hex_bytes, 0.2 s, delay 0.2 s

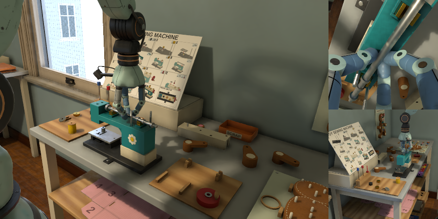R -93 297 706, 1 100 -1, 59 0 81, 5, tips 0 -16 147, 6 5 145, -5 5 146. Base. Camera 435, 2 37 93, 100 -5 0

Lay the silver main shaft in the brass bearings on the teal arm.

805802810800800800FFF800800800800800800800800800800800800
